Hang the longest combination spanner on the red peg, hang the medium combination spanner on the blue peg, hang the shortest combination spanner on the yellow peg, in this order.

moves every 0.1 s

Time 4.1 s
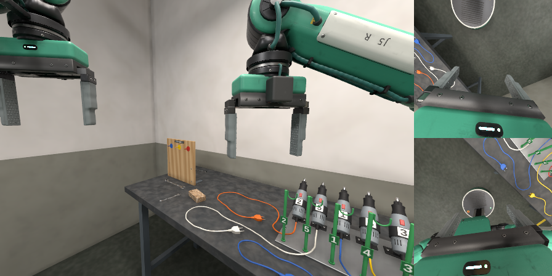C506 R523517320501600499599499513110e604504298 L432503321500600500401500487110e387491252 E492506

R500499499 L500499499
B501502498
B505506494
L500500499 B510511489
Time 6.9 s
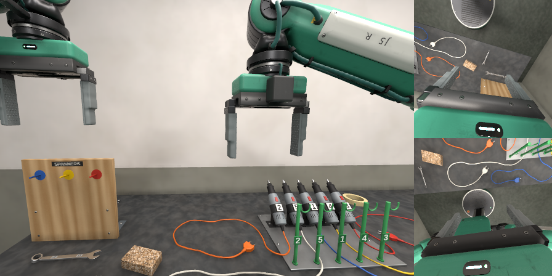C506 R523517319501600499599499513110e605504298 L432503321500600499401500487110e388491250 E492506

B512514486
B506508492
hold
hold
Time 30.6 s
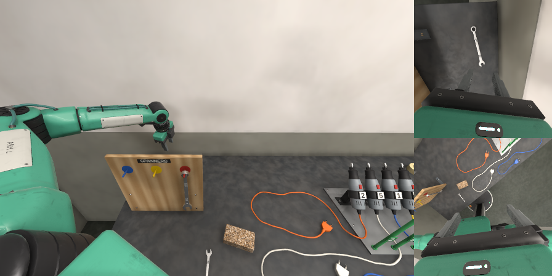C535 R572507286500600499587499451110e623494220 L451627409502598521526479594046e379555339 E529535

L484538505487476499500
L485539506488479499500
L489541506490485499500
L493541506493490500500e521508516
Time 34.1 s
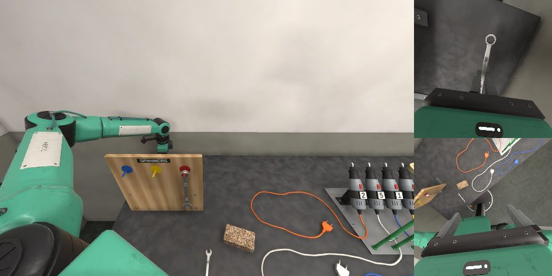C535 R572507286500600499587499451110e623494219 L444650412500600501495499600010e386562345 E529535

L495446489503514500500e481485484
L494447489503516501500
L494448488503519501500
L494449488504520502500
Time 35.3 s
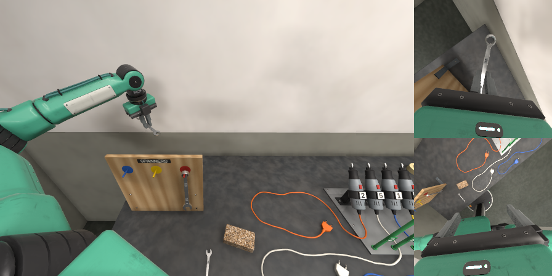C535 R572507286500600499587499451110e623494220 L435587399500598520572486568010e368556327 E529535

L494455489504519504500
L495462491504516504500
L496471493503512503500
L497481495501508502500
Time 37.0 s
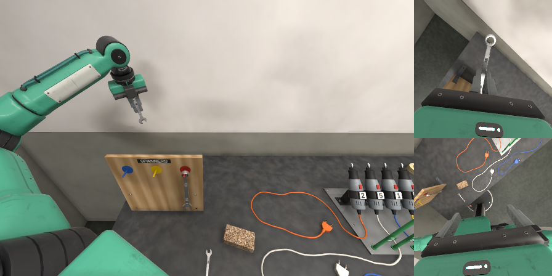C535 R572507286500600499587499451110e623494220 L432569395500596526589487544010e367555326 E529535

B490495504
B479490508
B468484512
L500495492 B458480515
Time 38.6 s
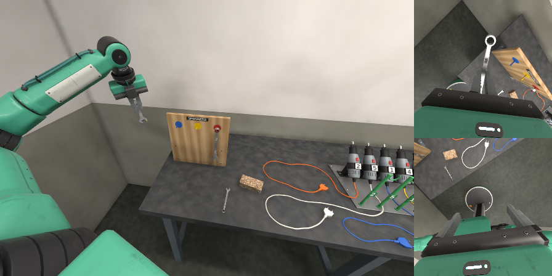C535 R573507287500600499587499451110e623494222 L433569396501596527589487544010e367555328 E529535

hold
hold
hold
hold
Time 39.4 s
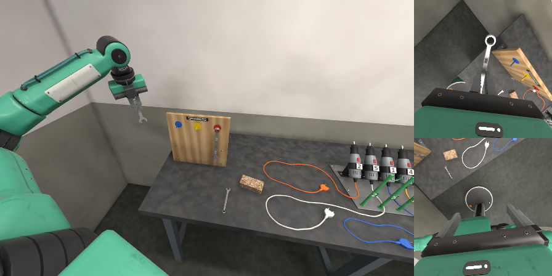C535 R572507286500600499587499451110e623494220 L432569395501597526589488544010e367554326 E529535

L500498498
L501500497501501500500
L504505498504503500500
L508512499507505500500
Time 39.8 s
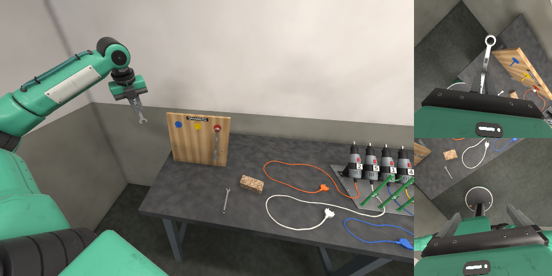C535 R572507286500600499587499451110e623494220 L433570395501596528590487542010e367555325 E529535

L511519500511507500500
L513525500514509500500
L515529500517510501500
L517531500519511502500
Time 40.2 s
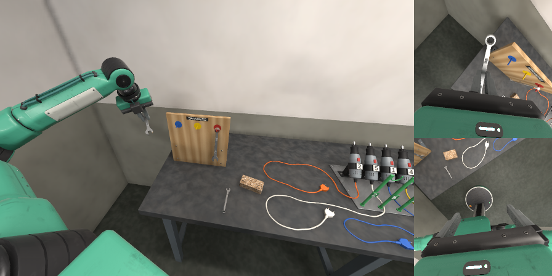C535 R572507286500600499587499451110e623494220 L438581396505589545594480528010e363561320 E529535

L517532500519511503500
L518532500519511503500
L518532500519511504500
L517531500520510504500
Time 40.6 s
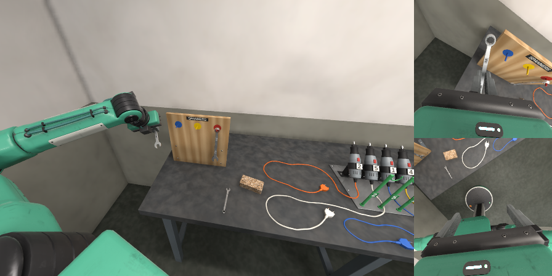C535 R572507286500600499587499451110e623494220 L445595397510574567598480508010e359566315 E529535

L517531500520509505500
L518531499520508506500
L518531499520508506500
L517530501520507506500
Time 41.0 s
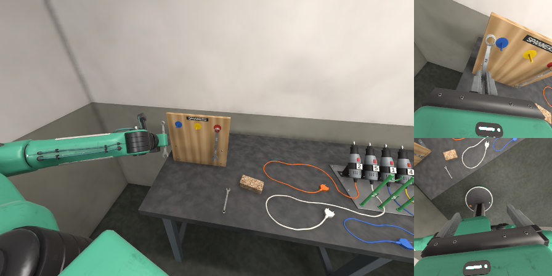C535 R572507286500600499587499451110e623494220 L453609397514553584599488491010e359566315 E529535

L517529503520506507500
L517525507519505506500
L515518514516504504500
L511509518512502502500
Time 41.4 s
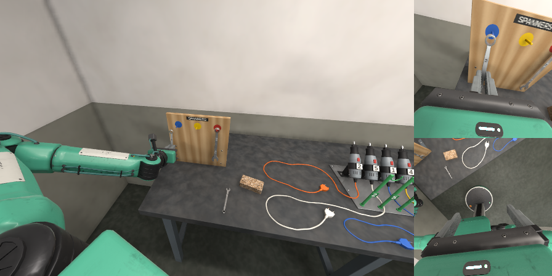C535 R572507286500600499587499451110e623494220 L459620401517531594598499482010e367566326 E529535

L507502516507501501500
L503498510504500500500
L501497505
hold
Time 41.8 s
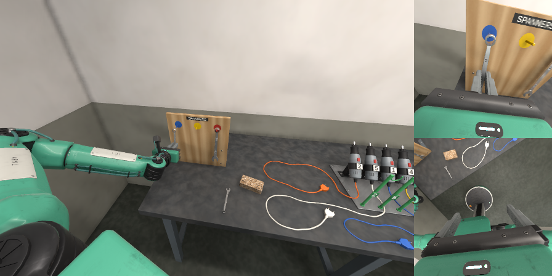C535 R572507286500600499587499451110e623494220 L461621406518524595598500482010e370566330 E529535

hold
L500498499
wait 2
L501497505
L502497510
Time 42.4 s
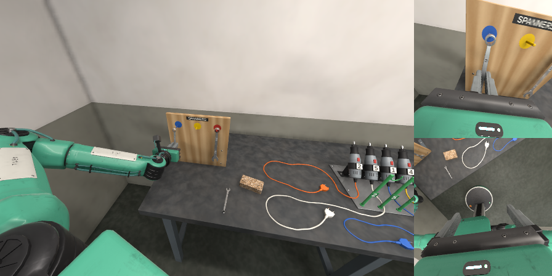C535 R572507286500600499587499451110e623494220 L461621408518524595598500482010e371566331 E529535

L503497510
L502499506
L501499505501500500500
L501499506502500500500
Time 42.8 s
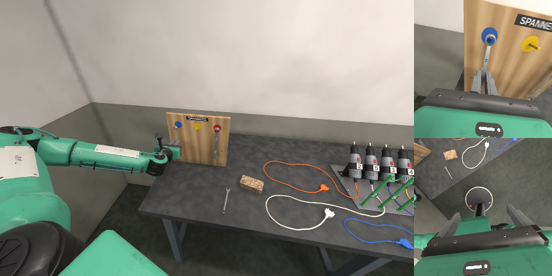C535 R572507286500600499587499451110e623494220 L462620411518524596598500482010e372566332 E529535

L502499508502500499500
L503500510502500499500
L503500511502500500500
L503500510502500500500
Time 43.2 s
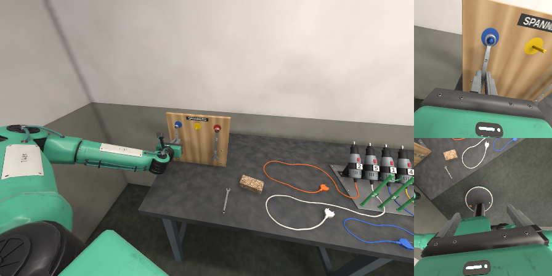C535 R572507286500600499587499451110e623494220 L463621416518521596598500482010e374566335 E529535

L502501508503500500500
L501501505
L501500502
hold
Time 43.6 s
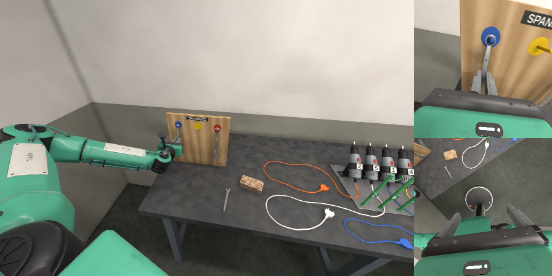C535 R572507286500600499587499451110e623494220 L463622419518518597598500482010e376567337 E529535

hold
hold
L500499499501500500537
hold
hold
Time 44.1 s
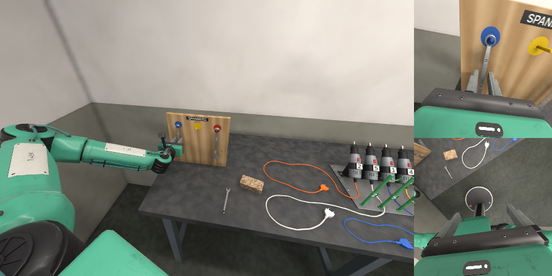C535 R572507286500600499587499451110e623494220 L463622419518518597598500482033e376567337 E529535

hold
hold
hold
hold
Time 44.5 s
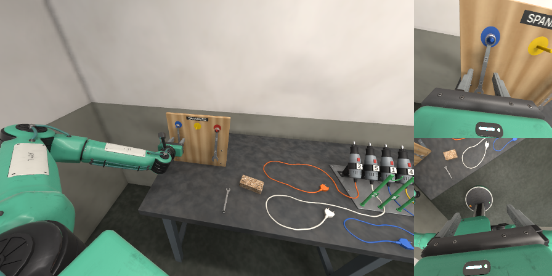C535 R572507286500600499587499451110e623494220 L463622419518518597598500482047e376567337 E529535

hold
hold
hold
L499499488499500500500
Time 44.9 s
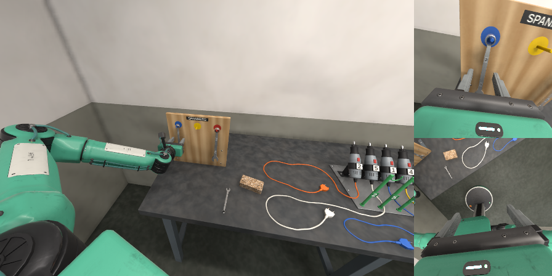C535 R572507286500600499587499451110e623494220 L463622419518518597598500482047e377567337 E529535

L497499476497500499500
L498501465493499496500
L503503459489497490500
L511506463485494482500
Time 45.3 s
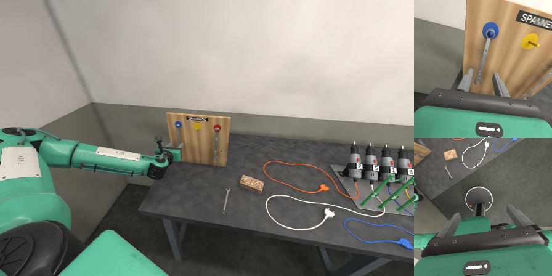C535 R572507286500600499587499451110e623494220 L463623407518526595598492484047e372567332 E529535

L519508470482491476500
L524509478480488473500
L525510481480486473500
L525509483480484473500
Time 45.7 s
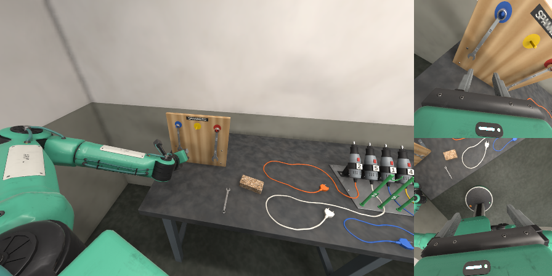C535 R572507286500600499587499451110e623494220 L471627396516546587589455507047e376568337 E529535

L525509483480483473500e521499519
L525509483481481474500e523498520
L525509483481479476500
L525509483481478477500
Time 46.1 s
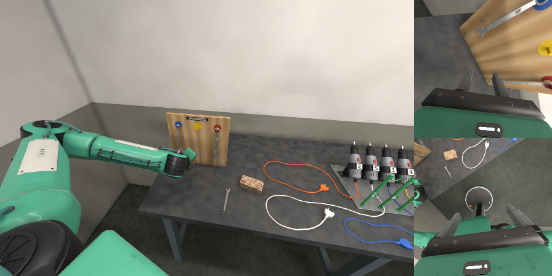C535 R572507286500600499587499451110e623494220 L481631389514564576561434545047e385568344 E529535

L526509483481476478500
L526509482482475479500
L525508483482474480500
L524508482482473482500
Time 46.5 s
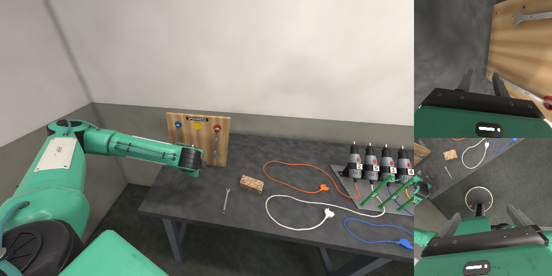C535 R572507286500600499587499451110e623494220 L492636382511579560518439577047e395571351 E529535

L525507482483472484500e527506515
L525508482483471485500
L525507483483470486500
L525508482483469488500
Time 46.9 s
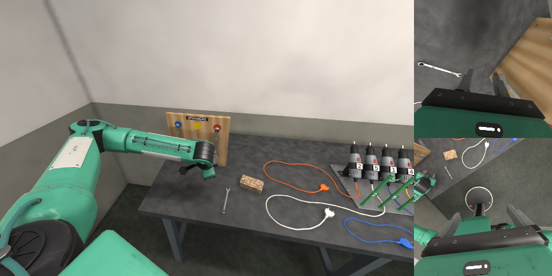C535 R572507286500600499587499451110e623494220 L502639375507591542470462588047e406574356 E529535

L525508481484468490500
L524508482484467492500e529511509
L524508482484467493500
L525508482485467495500
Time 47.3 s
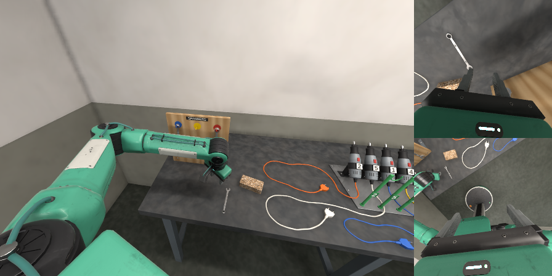C535 R572507286500600499587499451110e623494220 L512642368503598521429488569047e417580359 E529535

L524511481485467497500
L522516484487470499500
L519521486489474500500
L511524490493484500500e516513500
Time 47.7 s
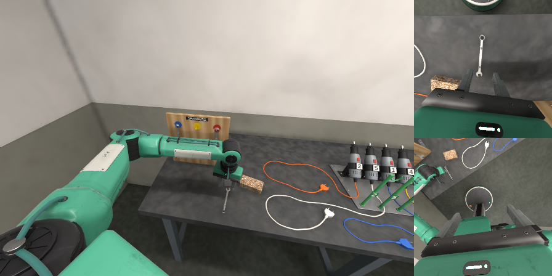C535 R572507286500600499587499451110e623494220 L522649361499600502406499533047e429587361 E529535

L503521496
L499513499
hold
hold
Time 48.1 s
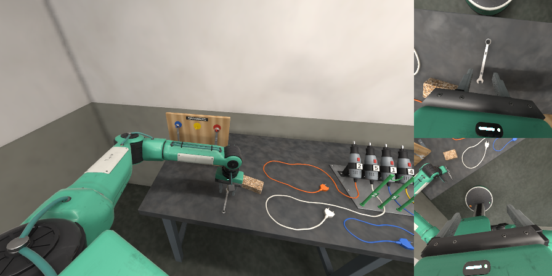C535 R572507286500600499587499451110e623494220 L523655360500600500404500528047e430590360 E529535

hold
hold
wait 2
L499499500
hold
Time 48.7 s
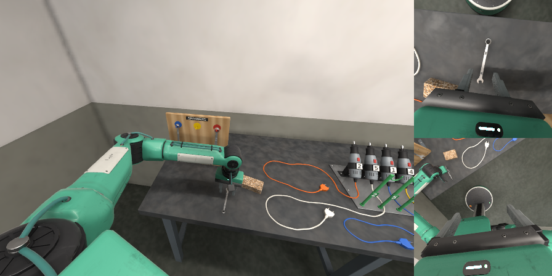C535 R572507286500600499587499451110e623494220 L523655360500600500404500528047e430590360 E529535

hold
hold
L499506498
L498514496
L498522495
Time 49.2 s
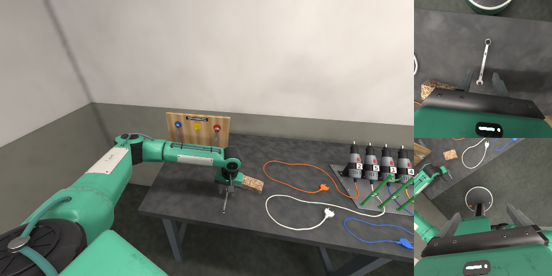C535 R572507286500600499587499451110e623494220 L522658360500600500404500528047e430591360 E529535

L498525496
L499521497
L499514498
L500506499
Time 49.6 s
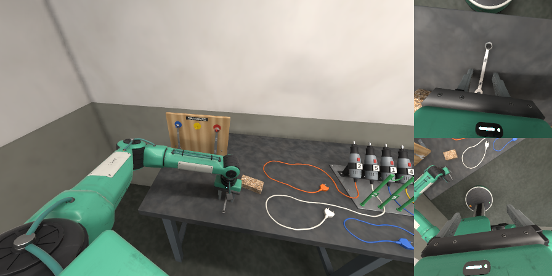C535 R572507286500600499587499451110e623494220 L522667359500600500404500528046e430595359 E529535

hold
hold
hold
L500501499500501500460
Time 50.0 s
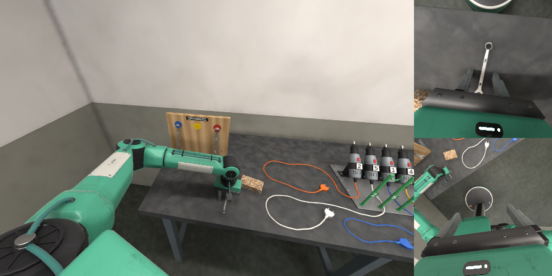C535 R572507286500600499587499451110e623494220 L522667359500600499404500528046e430595359 E529535

L500501499500501500460
L499501499501500501464
hold
hold
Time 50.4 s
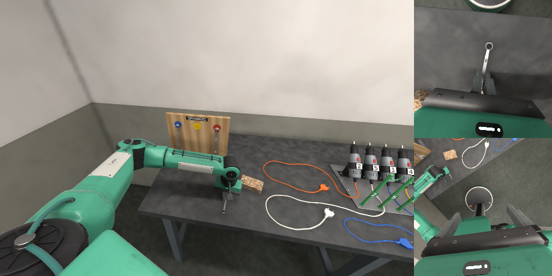C535 R572507286500600499587499451110e623494220 L522667359500600500404500529007e430595359 E529535

L498501499500500500500
hold
hold
L498493500
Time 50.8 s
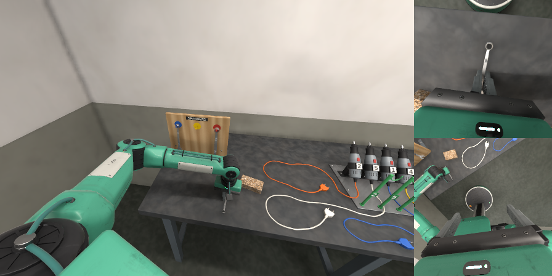C535 R572507286500600499587499451110e623494220 L522667359500600500404500529007e430595359 E529535

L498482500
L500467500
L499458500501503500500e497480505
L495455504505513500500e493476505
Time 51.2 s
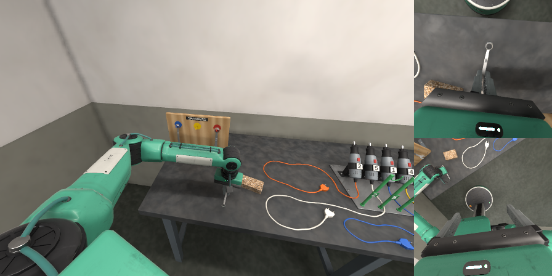C535 R572507286500600499587499451110e623494219 L522654359500600501405500532007e429590360 E529535

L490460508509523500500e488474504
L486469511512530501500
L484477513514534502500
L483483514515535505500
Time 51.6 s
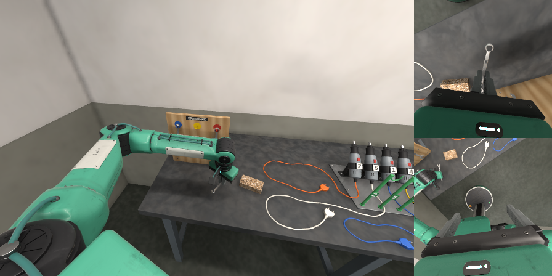C535 R572507286500600499587499451110e623494220 L516642364504598519429489569007e422581361 E529535

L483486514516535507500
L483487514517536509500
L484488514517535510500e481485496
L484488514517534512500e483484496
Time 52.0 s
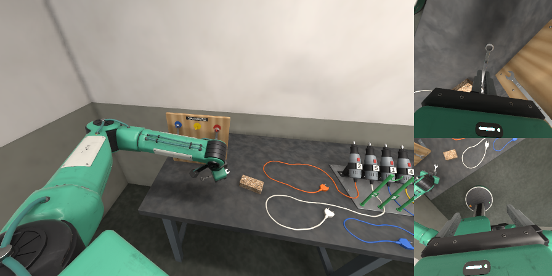C535 R572507286500600499587499451110e623494220 L509637371507591540474463589007e414575359 E529535

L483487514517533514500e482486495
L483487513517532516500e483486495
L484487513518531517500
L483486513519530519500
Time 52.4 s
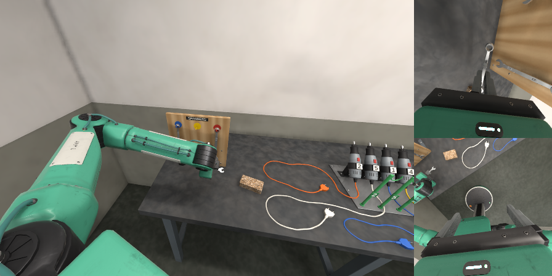C535 R572507286500600499587499451110e623494220 L502632377511580558525441577007e407569357 E529535

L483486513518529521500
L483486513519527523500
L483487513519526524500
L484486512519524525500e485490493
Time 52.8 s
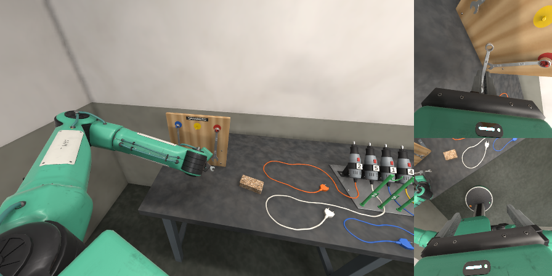C535 R572507286500600499587499451110e623494220 L495627383513566574570441540007e400565354 E529535

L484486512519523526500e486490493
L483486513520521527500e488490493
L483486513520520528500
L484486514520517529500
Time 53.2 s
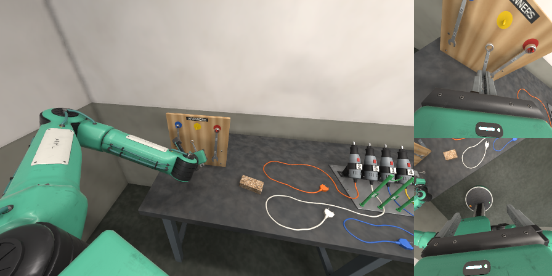C535 R572508286500600499587499451110e623494220 L488622390516548586595468500007e394561350 E529535

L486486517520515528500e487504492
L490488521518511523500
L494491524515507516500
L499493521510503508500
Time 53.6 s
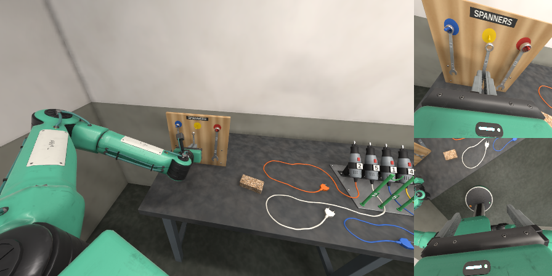C535 R572507286500600499587499451110e623494220 L485616399517530594598499482007e390561348 E529535

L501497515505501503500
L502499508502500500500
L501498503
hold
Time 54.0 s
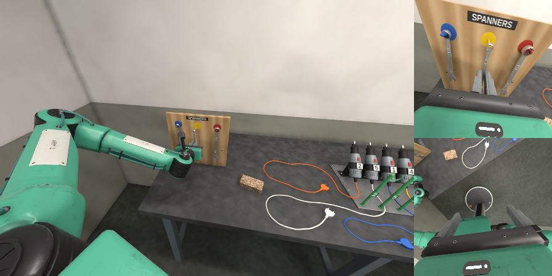C535 R572507286500600499587499451110e623493220 L485616403517528595598500482007e391562349 E529535

hold
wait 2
L501499499
hold
L501500499496501501500
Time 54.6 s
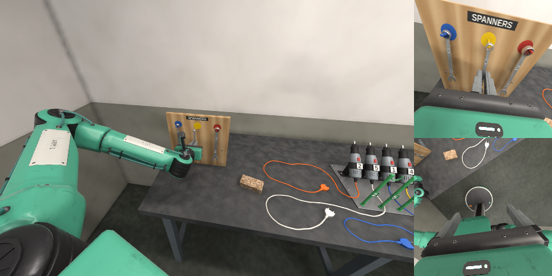C535 R572507286500600499587499451110e623493220 L485616403517528594598500482007e391562349 E529535

L501501500491501501500
L501501501490500501500
L501500502491500502500
L501500502493500502500
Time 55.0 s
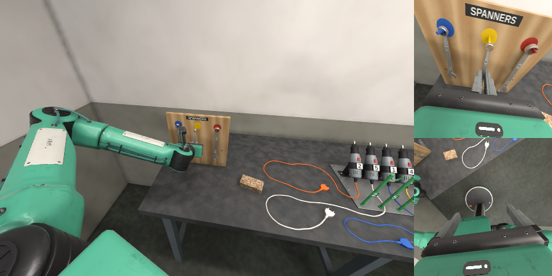C535 R572507286500600499587499451110e623493220 L486617404517540590598500481007e390559348 E529535

L501500502495500501500
hold
hold
hold
hold
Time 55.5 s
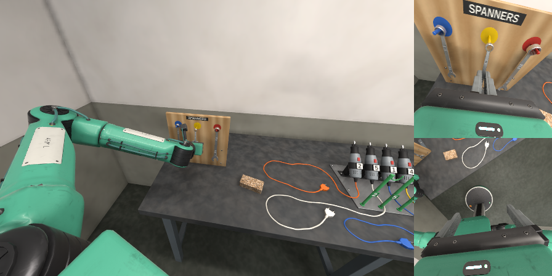C535 R572507286500600499587499451110e623493220 L486617405517544588598500481007e390559348 E529535

L500498498
L499498499
L499498501
L500499503
L502499505501500500500
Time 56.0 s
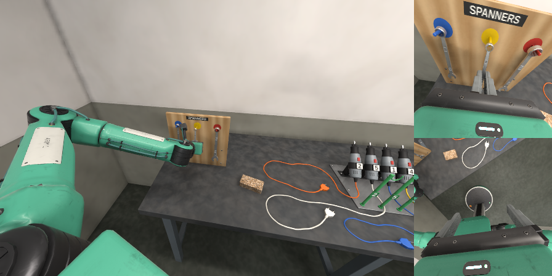C535 R572507286500600499587499451110e623494220 L486617406517544588598500481007e390559348 E529535

L502500507502500500500
L502500509503500499500
L502500510503500499500
L502499510503500500500
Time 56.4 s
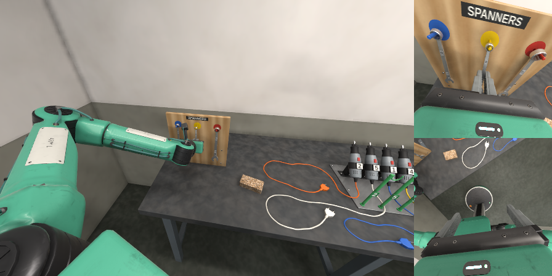C535 R572507286500600499587499451110e623493220 L487618410517541590598500481007e392559349 E529535

L502500510503500500500
L502500508503500499500
L502500506503500499500
L501500503
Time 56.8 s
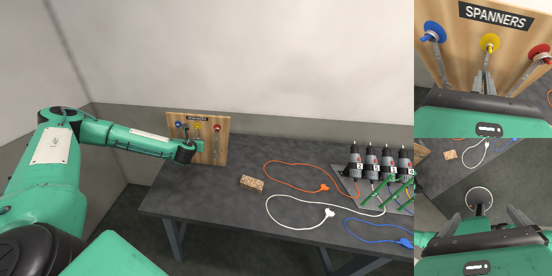C535 R572507286500600499587499451110e623493220 L488618414517537591598500482007e393560350 E529535

hold
hold
L500499498500500500539
hold
